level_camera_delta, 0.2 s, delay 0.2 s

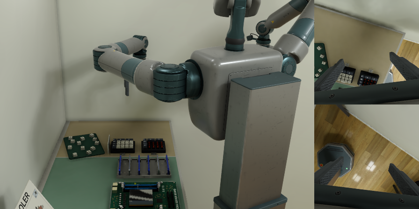R 518 567 1742, 0 100 0, 89 0 46, 128. L -79 664 1798, 0 100 0, 89 0 46, 128. Base. Camera 889, 1 38 93, 100 -2 0

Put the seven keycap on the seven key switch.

R500500500500500500500 L450525449500551500425 B500500500
